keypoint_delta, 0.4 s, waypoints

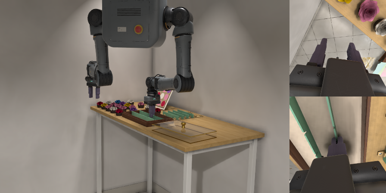R 52 488 2224, 0 100 0, 86 0 52, 2. L -343 412 2456, 0 100 0, 84 0 -55, 50. Base. Camera 1299, 0 16 99, 100 -1 0

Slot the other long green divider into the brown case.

R500500500486500491514500508 L500500500 B500500500
